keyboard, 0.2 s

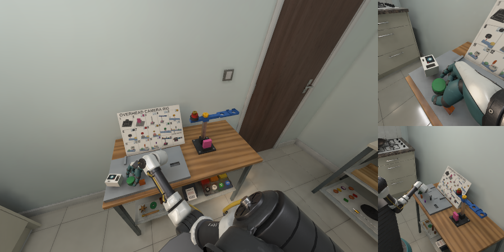R -296 644 360, -38 82 -42, -75 0 67, 37, tips 15 11 124, 15 82 126, 6 44 74, -10 40 66, -21 39 59. Base. Head -41 36. Camera 710, 1 61 79, 100 -2 0

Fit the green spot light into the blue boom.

> f3 x1
